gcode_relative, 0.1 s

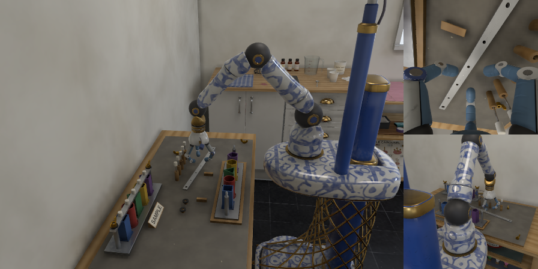R 519 49 932, 1 1 -100, 98 -19 1, 48, tips 0 -32 133, 28 16 132, -27 16 132. Base. Camera 271 1263 1681, 17 -88 -45, -98 -17 -4

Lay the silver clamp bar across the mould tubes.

G91 G1 X0.9 Y-0.4 Z-10.3 A0.0 B0.0 C0.0 S45.4
M100 (thumb) 0.0 2.4 -0.7
M100 (index) -2.2 -1.2 -0.1
M100 (middle) 0.8 -1.6 -0.1
